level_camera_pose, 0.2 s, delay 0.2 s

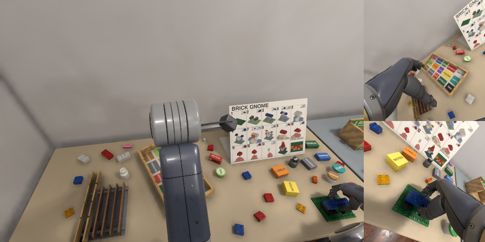R 632 716 328, -1 100 0, -13 -1 99, 27, tips 15 25 124, 24 66 125, 5 66 124, -10 43 56, -22 42 51. L -14 380 312, 0 100 0, 15 0 -99, 96, tips 15 12 123, 21 -106 124, 4 -106 125, -13 -107 122, -28 -104 102. Base. Camera 761, 0 65 76, 100 0 0
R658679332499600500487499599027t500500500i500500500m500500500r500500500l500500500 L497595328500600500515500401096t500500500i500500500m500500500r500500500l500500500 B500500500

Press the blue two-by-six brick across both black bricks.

R658679332499600500487500599042t500491500i500510500m500510501r500499502l500499501
